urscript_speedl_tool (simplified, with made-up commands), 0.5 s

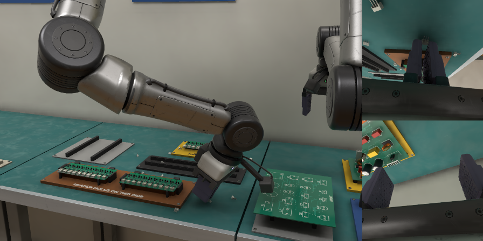R 365 234 868, 8 99 11, -83 0 56, 94. L 49 359 691, -36 90 24, -55 0 -84, 7. Base. Camera 1186, 0 28 96, 100 0 0

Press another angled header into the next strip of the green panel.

right: speedl(in_tool([0.000, 0.000, 0.000, 0.00, 0.00, 0.00]), a=5)
right: rq_move(0)
left: speedl(in_tool([-0.157, 0.035, 0.010, 0.29, 0.26, 0.74]), a=5)
left: rq_move(240)
set_base([0.000, 0.000, 0.000])
